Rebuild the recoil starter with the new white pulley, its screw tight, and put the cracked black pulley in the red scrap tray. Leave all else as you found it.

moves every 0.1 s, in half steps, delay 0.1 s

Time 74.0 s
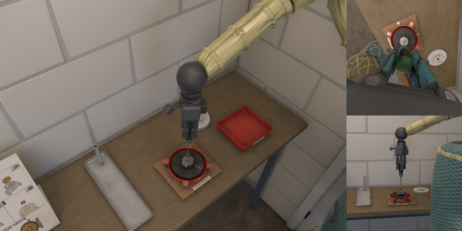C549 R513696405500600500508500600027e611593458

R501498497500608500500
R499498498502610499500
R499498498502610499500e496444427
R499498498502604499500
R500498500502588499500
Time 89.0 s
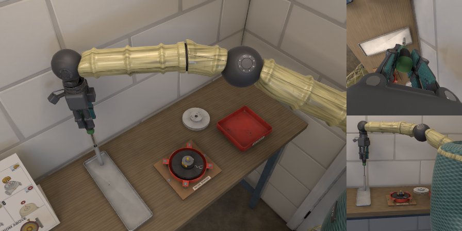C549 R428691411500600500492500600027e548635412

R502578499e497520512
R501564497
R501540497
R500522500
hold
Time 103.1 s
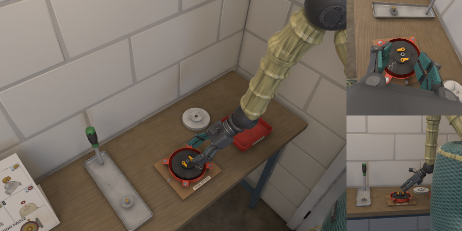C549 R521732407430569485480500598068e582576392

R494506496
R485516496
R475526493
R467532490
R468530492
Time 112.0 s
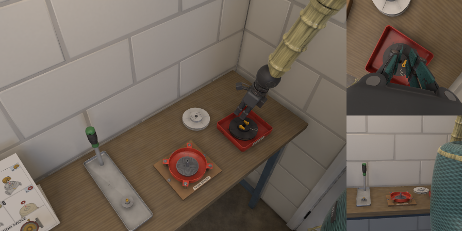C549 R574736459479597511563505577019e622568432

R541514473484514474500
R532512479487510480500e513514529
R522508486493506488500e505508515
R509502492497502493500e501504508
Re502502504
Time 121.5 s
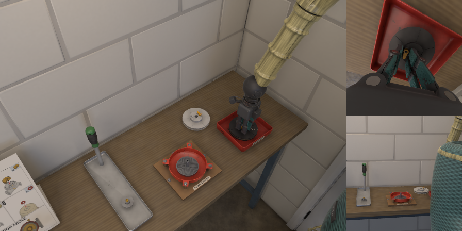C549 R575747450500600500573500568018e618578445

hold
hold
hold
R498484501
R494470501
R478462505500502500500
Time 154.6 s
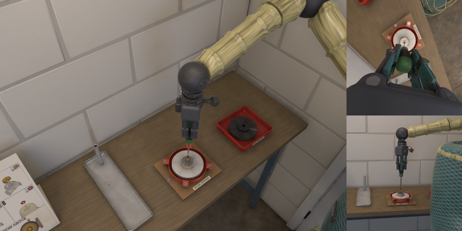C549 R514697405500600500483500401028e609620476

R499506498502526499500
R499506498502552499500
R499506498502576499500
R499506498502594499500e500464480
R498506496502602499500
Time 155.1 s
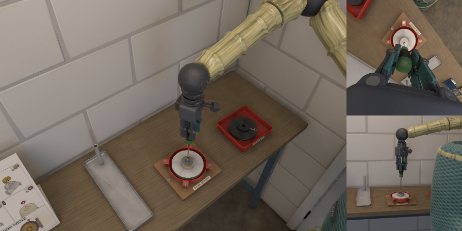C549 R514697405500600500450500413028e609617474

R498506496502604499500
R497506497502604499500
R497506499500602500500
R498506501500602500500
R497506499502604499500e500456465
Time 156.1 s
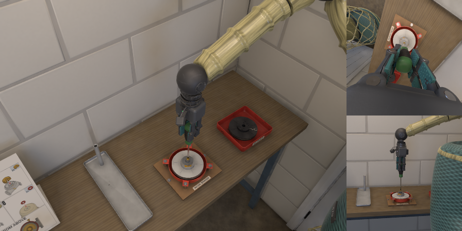C549 R513697404500600499434500575028e610595459

R498508501502604499500e496450445
R498508501502602499500e494452441
R501508502502602499500e494452437
R501508502502604499500e493452433
R501508502502604499500e490452428
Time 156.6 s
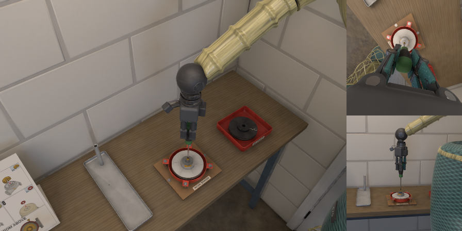C549 R513697405499600499524501597028e610582445

R501508502501604497500e488454422
R500508500501604497500
R500508500503604497500
R500508500504600498500
R501508502502586499500e491484456
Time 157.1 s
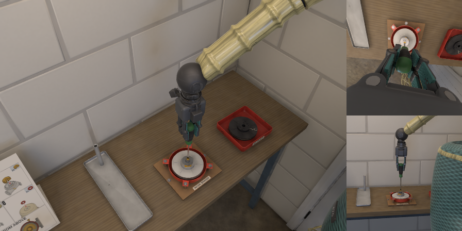C549 R513697405500600499593501536028e609570426

R501508502502568499500e498502501
R502508504502538499500e498508514
R502508504500514500500
R500508500
hold
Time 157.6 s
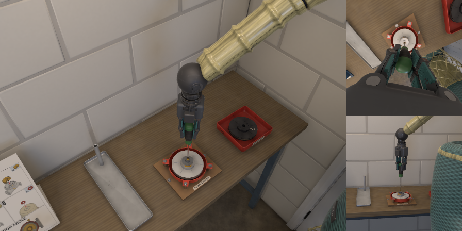C549 R513697406499600500599501487028e609569423

hold
R500500500499500498500e501504508
R500492500499496498500e508510527
R500490500500472500500e513532573
R500492500500446500500e512550597
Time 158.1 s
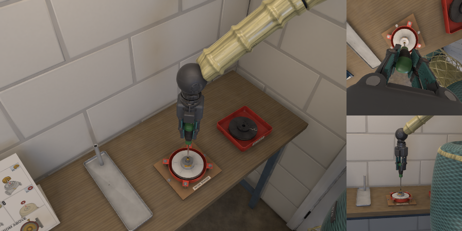C549 R513697405500600500599500488028e609570425

R501498502498420501500e510554592
R501500502498400501500
R501500497500392500500
R501498497500392500500
R500500500497392499500
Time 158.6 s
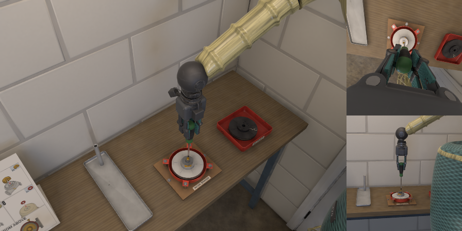C549 R513696406500600500579500561028e611583448

R500500500497390499500
R500500500500390500500
R501498497500392500500
R501498497500392500500e498544536
R500500500498390501500
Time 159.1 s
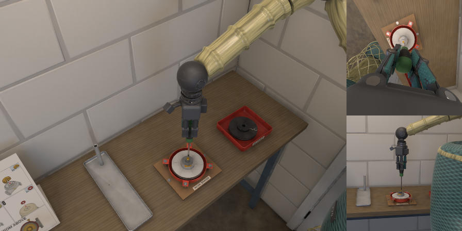C549 R513696406500600500490500599028e611598462

R500502500498390501500
R502500499500392500500
R502498499500392500500
R501498497500390500500
R500500500500390500500
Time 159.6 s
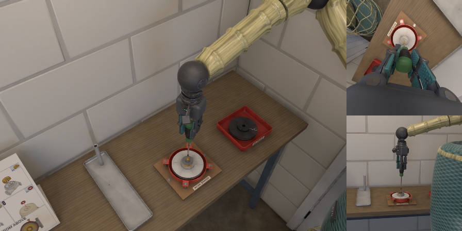C549 R514696406500600500410500543028e611610470

R500500500500392500500
R499500498499394498500
R501500497499394498500
R501498497500394500500
R502498499498396501500
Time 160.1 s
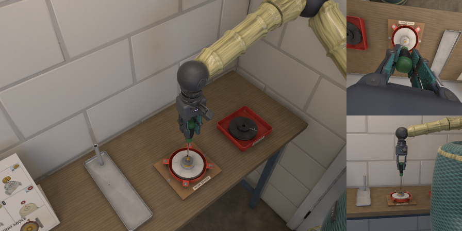C549 R514696406500600500416500446028e609620475

R502500499500396500500
R500500500500398500500
R499500498500408500500
R500498500500424500500
R502498499500452500500
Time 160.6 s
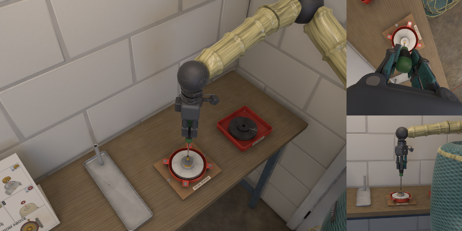C549 R514696406500600500494500400028e608627479

R502500499500480500500
R499500498
hold
hold
hold
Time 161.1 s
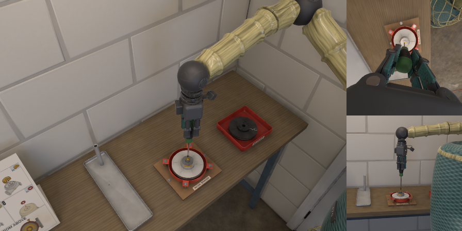C549 R514696406500600500516500401028e608629479

R500500496
R500506496
R498514496
R499514498500532500500
R502506499500574500500
R503504497500600500500
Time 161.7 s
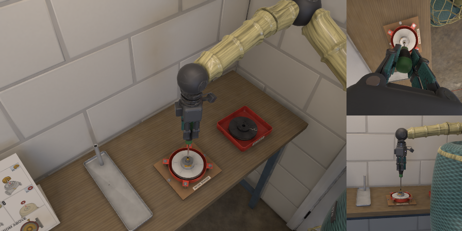C549 R514697405500600500507500400028e607629479

R500504496500606500500
R500504496500606500500
R499504498500606500500
R499504498500606500500
R498504496500606500500
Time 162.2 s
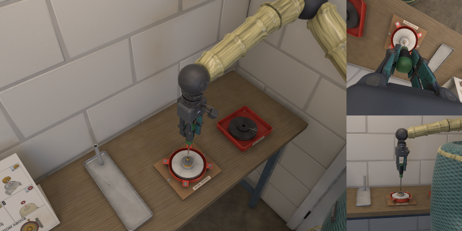C549 R514698405500600500422500437028e609620476

R498504496500606500500
R498504496500606500500e502472484
R499504498500606500500
R499504498500606500500
R497504499499606498500
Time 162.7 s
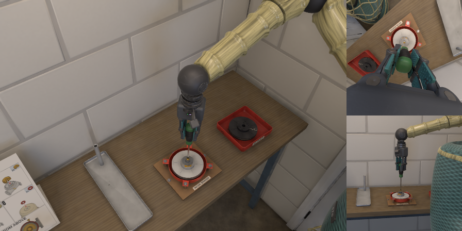C549 R514698404500600500405500531028e609612471

R499504498499610498500
R499504498501612497500
R499504498501612497500
R500504500499610498500
R500504500499610498500
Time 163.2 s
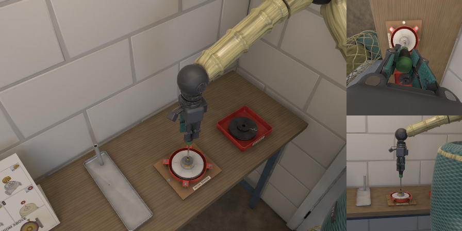C549 R513698404499600500477500597028e610600463

R500504500499612498500
R499504498500612500500
R499504498502612499500
R499504498501612497500
R500504500499610498500
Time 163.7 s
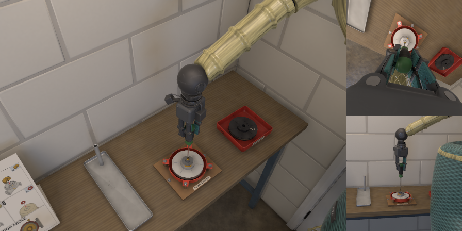C549 R513698405499600500572500569028e610587451

R501506502500610500500
R501502502502600499500e491450425
R500494500502562499500
R499488498502516499500
R500488500502472499500
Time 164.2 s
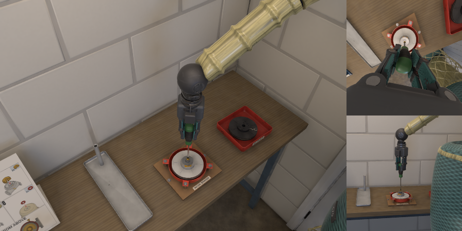C549 R513697405499600500599501488028e610575435

R502494504500442500500
R500498500497416499500
R499500498499398498500
R500500500500392500500
R500500500498392501500
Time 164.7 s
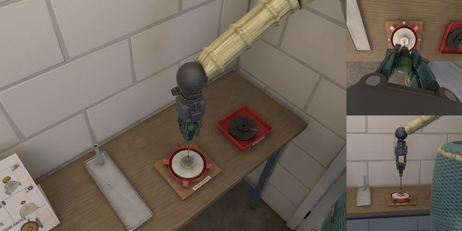C549 R513696405500600500589500545028e611583446

R500500500498390501500
R500500500498390501500
R500500500500392500500e499546542
R499498498500392500500
R501498497500390500500
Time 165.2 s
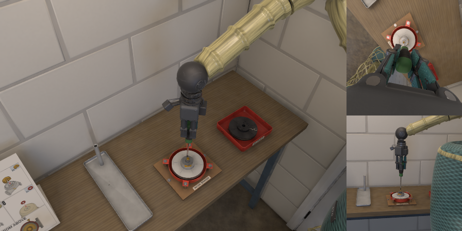C549 R513696405500600500508500600028e611597461

R502500499497390499500
R500500500497392499500
R500500500500392500500
R499500498500390500500
R501500497500390500500
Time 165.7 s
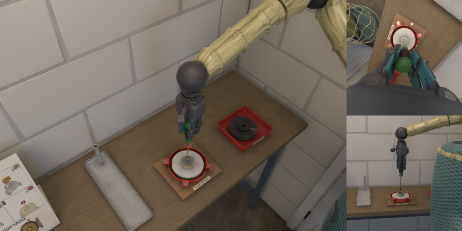C549 R513696405500600500419500559028e610609470

R500500500498392501500
R500500500498396501500
R500500500500396500500
R499500498500396500500
R501500497500396500500
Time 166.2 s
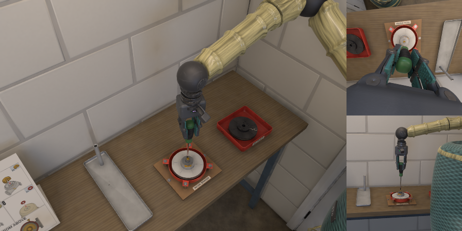C549 R513696405500600500407500463028e609619475

R500498500500396500500
R501498502500396500500
R502500499500398500500
R501500497500408500500
R499500498500424500500
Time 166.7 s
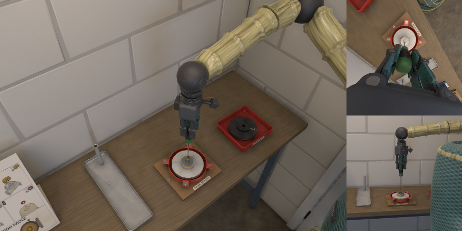C549 R514696406500600500478500402028e608627478

R499500498500452500500
R500500500500480500500
hold
hold
R498500496
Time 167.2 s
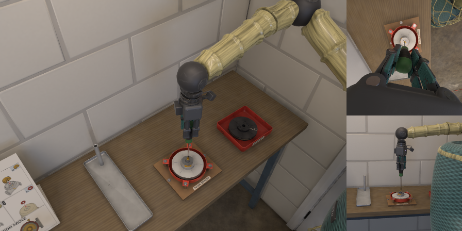C549 R513696406500600500516500401028e607630479

R498502496
R498508496
R499514498500508500500
R500510500500544500500
R503506501500582500500
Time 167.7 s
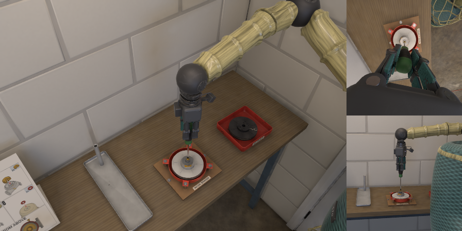C549 R513698405500600500514500401028e607630479

R503504501500602500500
R502504499500606500500
R502504499499606498500
R502504499499606498500e505478491
R504504498500608500500
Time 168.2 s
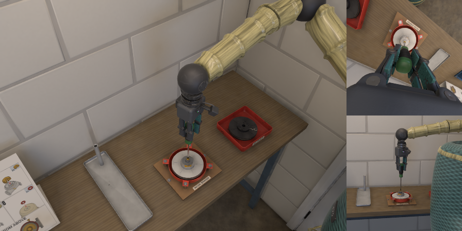C549 R514698405500600500432500427028e608623477

R504504498500608500500
R501504497499606498500
R500504496501606497500
R501504497501606497500
R501504497500606500500
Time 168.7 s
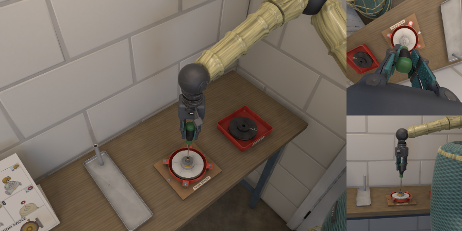C549 R514698405500600500402500517028e610614473

R503504497500606500500
R501504497501606497500
R500504496501608497500
R498504496499610498500
R501504497500610500500
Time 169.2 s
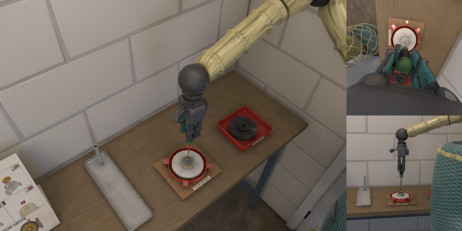C549 R514698405500600500461500592028e610604466

R499504498500610500500
R498506496499612498500
R497506497501612497500
R497506497501610497500
R497506499500610500500
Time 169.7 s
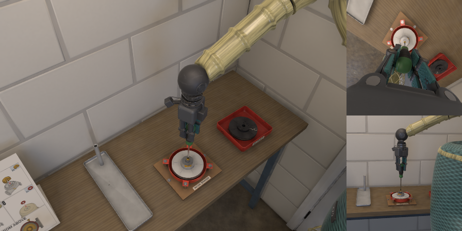C549 R514698404500600500560500580028e610591455

R498506501500612500500
R499506503502612499500
R499502503502594499500
R498494501502552499500
R500488500502506499500
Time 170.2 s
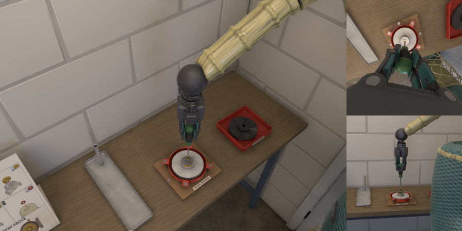C549 R513698404499600499600501494028e610578440

R501490502502466499500
R500494500500436500500
R498498501498412501500
R500500500498396501500
R500500500500392500500
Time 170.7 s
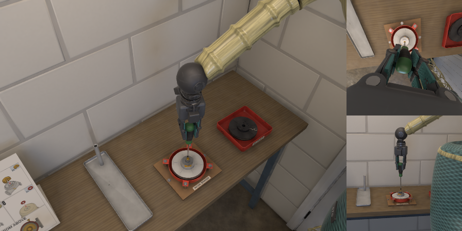C549 R513696405500600500595500530028e611582446

R500500500500392500500
R499500498500392500500
R499500498500390500500
R500500500497390499500
R500500500497390499500
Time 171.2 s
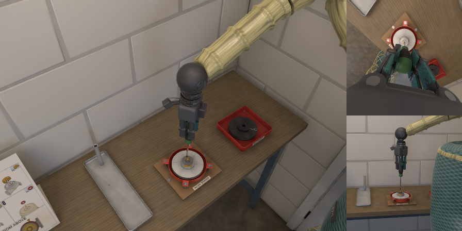C549 R513696405500600501524499597028e610597461

R500500500500392500500
R501500497500392500500
R501498497500390500500
R500500500498390501500
R500500500498390501500
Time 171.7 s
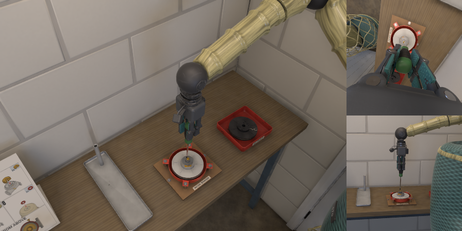C549 R513696405500600500429500571028e610609470

R500500500500392500500
R499498498500394500500
R499500498500396500500
R500500500500396500500
R502500499500396500500
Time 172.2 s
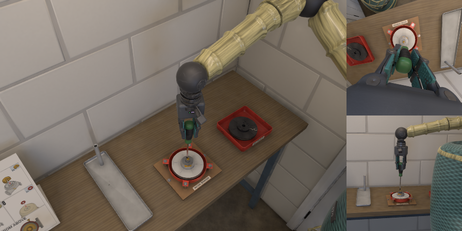C549 R513696405500600500402500478028e609619475

R499498498500396500500
R499500498500396500500
R499500498500396500500
R500500500500398500500
R501500502500410500500
